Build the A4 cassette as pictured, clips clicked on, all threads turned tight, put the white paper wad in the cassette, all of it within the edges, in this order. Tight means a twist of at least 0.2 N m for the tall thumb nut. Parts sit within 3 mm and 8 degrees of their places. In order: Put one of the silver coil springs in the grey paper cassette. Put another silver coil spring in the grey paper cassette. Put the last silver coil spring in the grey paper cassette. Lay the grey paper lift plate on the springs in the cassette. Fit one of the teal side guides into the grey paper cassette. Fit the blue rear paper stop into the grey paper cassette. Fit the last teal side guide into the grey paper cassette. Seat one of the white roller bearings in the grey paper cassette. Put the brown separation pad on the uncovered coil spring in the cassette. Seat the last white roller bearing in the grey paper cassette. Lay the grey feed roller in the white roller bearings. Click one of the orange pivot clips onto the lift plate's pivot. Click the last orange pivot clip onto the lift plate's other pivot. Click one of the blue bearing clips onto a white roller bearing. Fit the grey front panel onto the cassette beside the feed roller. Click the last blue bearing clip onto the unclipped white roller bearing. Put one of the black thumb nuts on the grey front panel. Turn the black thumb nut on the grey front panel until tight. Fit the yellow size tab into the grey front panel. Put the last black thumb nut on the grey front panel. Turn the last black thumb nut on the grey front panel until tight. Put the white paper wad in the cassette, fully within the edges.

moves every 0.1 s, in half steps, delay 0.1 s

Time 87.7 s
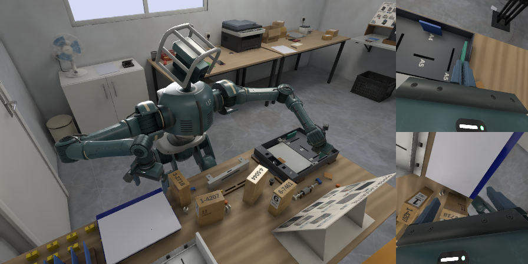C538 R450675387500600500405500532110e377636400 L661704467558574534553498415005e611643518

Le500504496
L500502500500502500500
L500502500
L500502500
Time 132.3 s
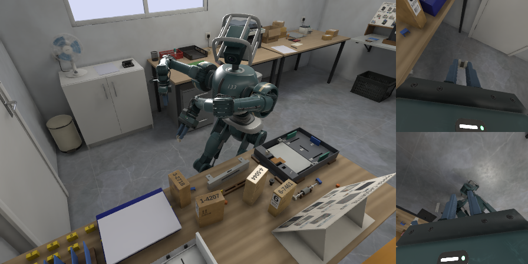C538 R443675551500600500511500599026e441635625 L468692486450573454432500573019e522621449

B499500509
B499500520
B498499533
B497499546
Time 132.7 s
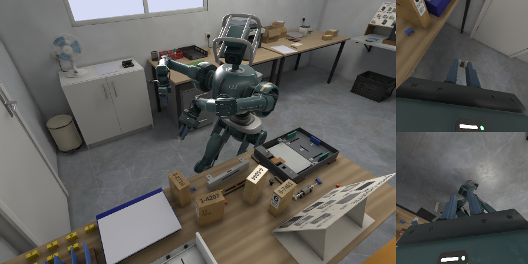C538 R444675548500600500507500600026e439635622 L470692484452573452429500570019e525621448

B496499557
B495499566
B495498572
B494498577
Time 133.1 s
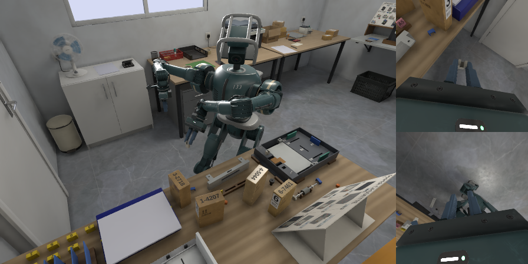C538 R446675528500600500487500599026e427635599 L485692471462573443416500555019e546621447

B494498579
B494499579
B495499577
B495499572
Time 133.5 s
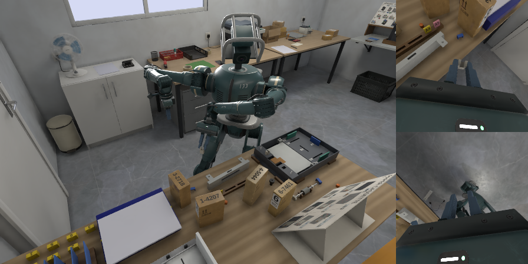C538 R453675509500600500467500595026e420635579 L502692461474573437407500537019e564621449

B496498564
B496498555
B497499545
B498500533
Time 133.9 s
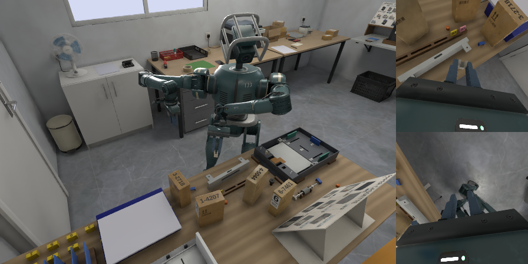C538 R461675494500600500451500587026e417635555 L519692455486573433402500520019e583621455

B499500520
B499500509
B501501509
B503502519
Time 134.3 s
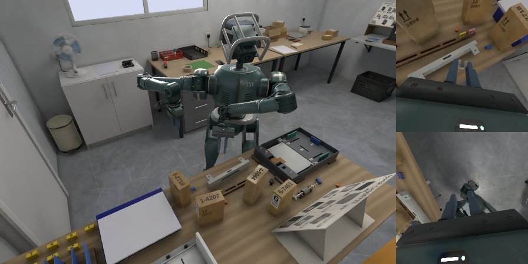C538 R465675490500600500446500584026e417635546 L524692454490573433401500514019e590621458

B505504533
B506505546
B507506557
B508507566
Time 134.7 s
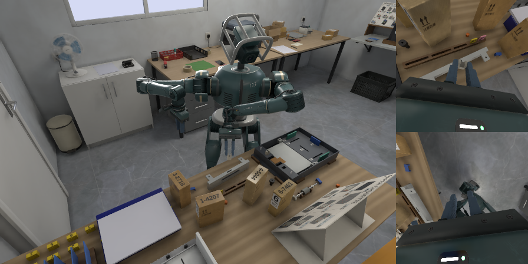C538 R473675479500600500438500578026e419635533 L536692449497573432400500504019e599621460

B509508572
B510509577
B510509579
B510509579
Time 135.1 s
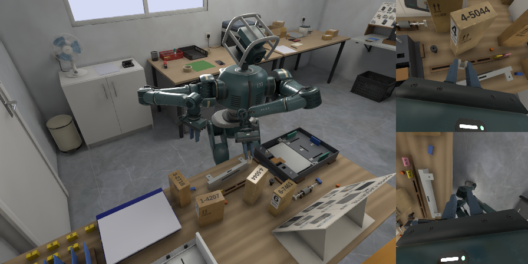C538 R493675459500600500423500563026e428635502 L561692444511573433401500483019e619621467

B509509577
B509508572
B508507565
B507506556
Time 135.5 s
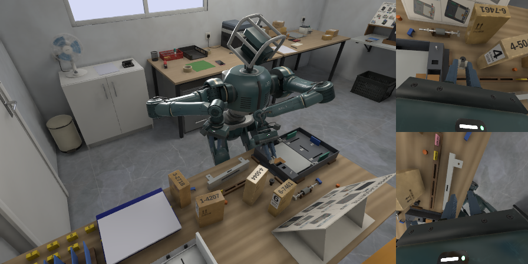C538 R518675444500600500411500545026e446635471 L587692444526573437408499462019e640621480

L498500501 B506505546
B505504534
B503502521
hold
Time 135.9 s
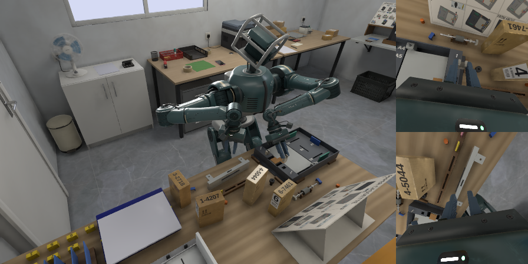C538 R533675438500600500406500534026e460635454 L602692446533573441413499451019e651621490

hold
hold
hold
hold
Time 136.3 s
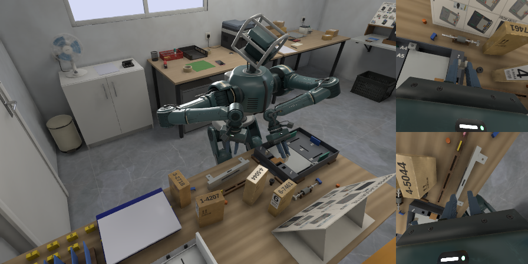C538 R534675438500600500406500533026e461635453 L602692447534573441413500450019e652621491

L506520503
L510540506500498500500
L510550506
L506544503
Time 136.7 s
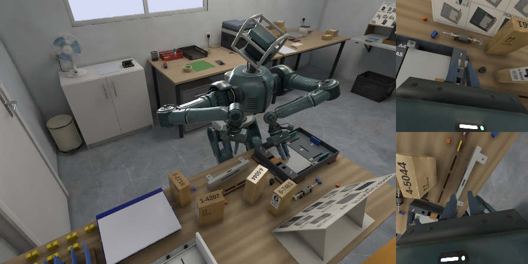C538 R534675438500600500406500533026e461635453 L604697447534573441414500449019e652623490

L504528503
L503514501
L500504500
hold
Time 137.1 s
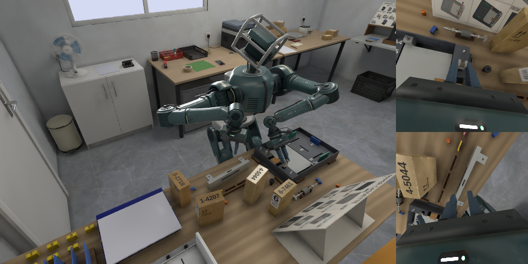C538 R534675438500600500406500533026e461635453 L605703448534573441414500449019e652627489

hold
L500500500
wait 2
L501502502
L500506504
L500510504503500501500
L500512504
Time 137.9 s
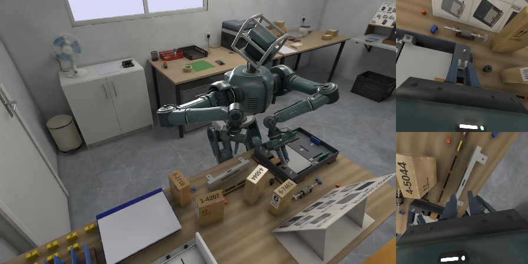C538 R534675438500600500406500533026e462635453 L605704448534573441414500449019e652628489

L500512504501500502500
L499512503
L500512500
L500512500
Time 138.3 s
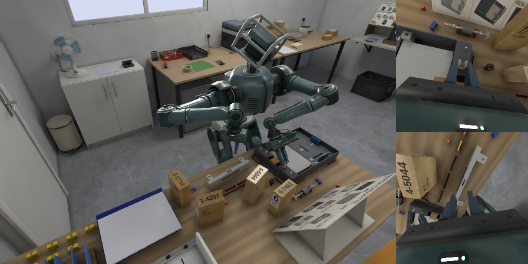C538 R534675438500600500406500533026e462635453 L605706449533574442414499449019e652629489

L500512500
L500512500
L500512500
L500512500
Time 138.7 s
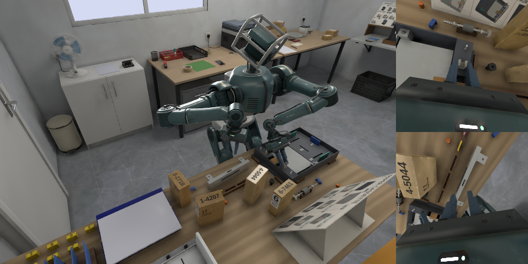C538 R534675438500600500406500533026e462635453 L605709449534574442414499449019e651631488

L500512500
L500510500
L500500500
hold
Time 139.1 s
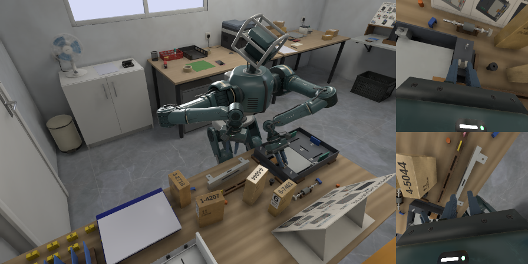C538 R534675438500600500406500533026e462635453 L605710449534574441414499449019e651632488

hold
hold
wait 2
R520502495500504500500 L500500500500500500510
R543506490500510500503 L498498501500500500507
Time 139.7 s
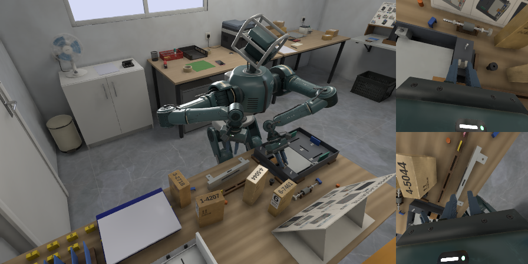C538 R534675438500600500406500533026e461635453 L605710449534574442414499449019e651632488

R576512480500516500500 L497484506
R600514474500522500503 L497466511501498502500
R617516471500526500500 L510448522501494506500
R620518469500528500500e615462436 L527442533502488515500
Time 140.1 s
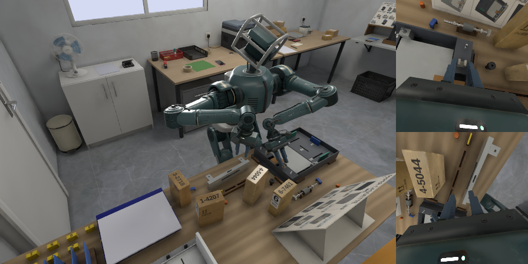C538 R548677434500600500410500543031e474628442 L604706450534574442414499449026e652630489

R625518469499528498500e621468446 L548450549504478523500
R625516469499528498504 L565464562506470531500
R623520470499528498500 L574474566507464533500
R622526468499528498500 L577476567509462532500
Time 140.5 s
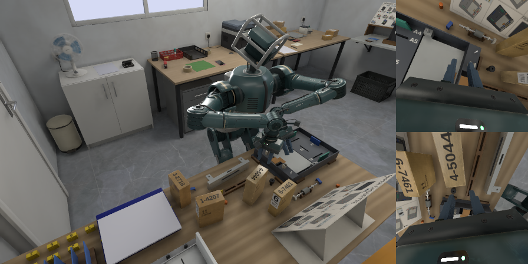C538 R573681428499600500420499560035e499622430 L613696460529581449423488437026e666625498

R618536469499528498500 L576476565510462531500
R616548470497528499500 L576474563510462531500
R611562473497526499500 L576474563512460530500e573496622
R604574474499524498500 L577474564513460527500
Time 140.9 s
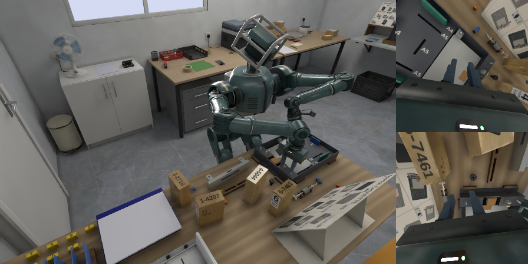C538 R598688422500600500434499575035e524624426 L628691473522589461447477418026e685625519

R597580473499522498500 L576474565514460524500
R585580475499518498500 L575476568513460523500
R557568484499512498500 L575476573514458522500
R526550493 L573474574515458519500
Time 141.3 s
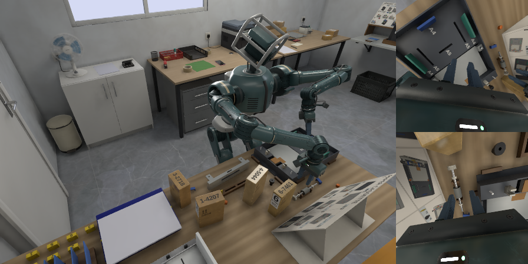C538 R619704417500600501446499584035e546634428 L644685487514596475478478405026e696626547

R507530496497502499500 L570472576517458518500
R501514497 L568472577519458517500
L565474579518460515500
L560476574518462513500
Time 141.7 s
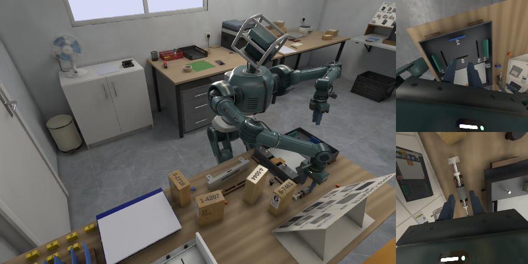C538 R622711416500600500449500586035e550639430 L659679503506599489510488401026e696631572

R500500500 L546482557514470508500
L532488537512480505500
L517494518
L507498508503496501500
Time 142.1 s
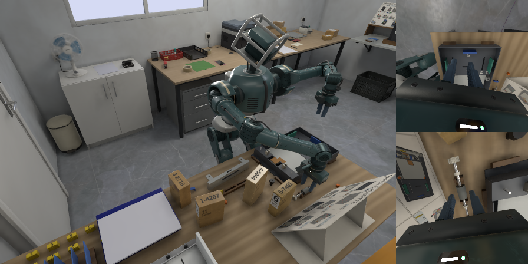C538 R622711416500600500449500586035e550639430 L668675515500600499531499405026e694636585

hold
hold
R504518500
R507536501
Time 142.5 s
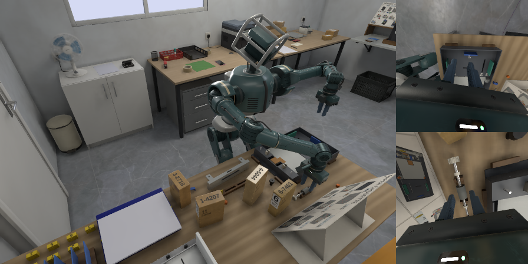C538 R622711416500600500449500586035e550639430 L669675516499600500533500406026e693636586

R505546502
R503540501
R501526502
hold
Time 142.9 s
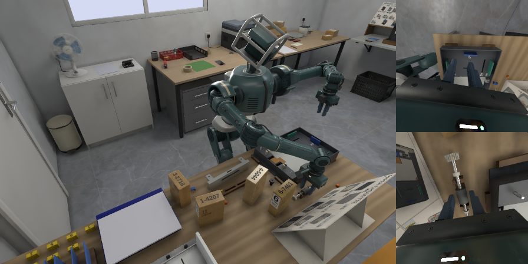C538 R623719417500600500449500586035e552643430 L669675516499600500533500406026e693636585

hold
R500500500500500500465
R499500498
hold
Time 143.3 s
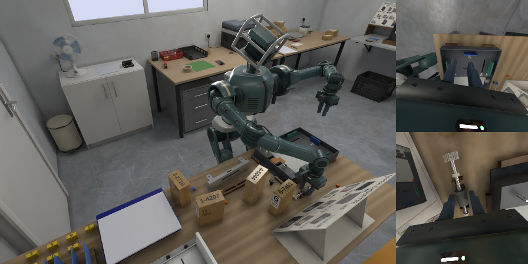C538 R623720417500600500449500586029e553644431 L669675516499600500533500406026e693636585

hold
hold
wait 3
R500486500
R498468501e496476497 Le500500500
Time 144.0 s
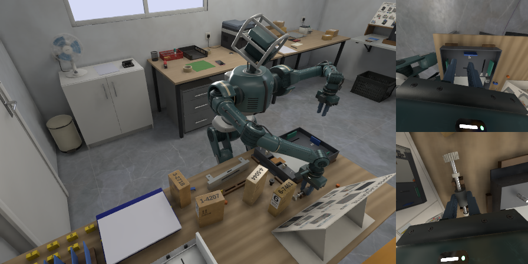C538 R623720417500600500449500586023e553644431 L669675516499600500533500406026e693636585

R497448506500494500500e491464496
R492440514500484500500e483462494
R482440533502466499500e469462490
R472446548500452500500
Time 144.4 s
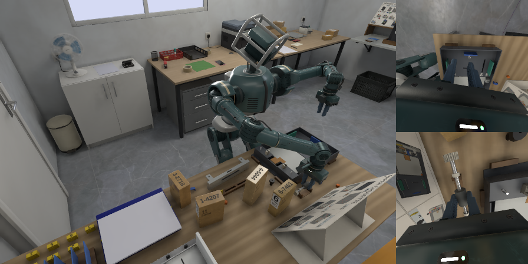C538 R622710419500600500442501581023e550638430 L669675516499600500533500406026e693636585

R466450558501444502500
R467452560501440502500
R465458561503438501500
R465464561501438502500
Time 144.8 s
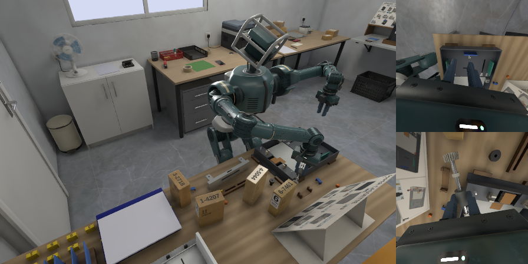C538 R615699430500600499414500551023e542630428 L669675516499600500533500406026e693636585

R463472562501438502500
R464480563501438502500
R464488563502436499500
R463492562502436499500e481490499
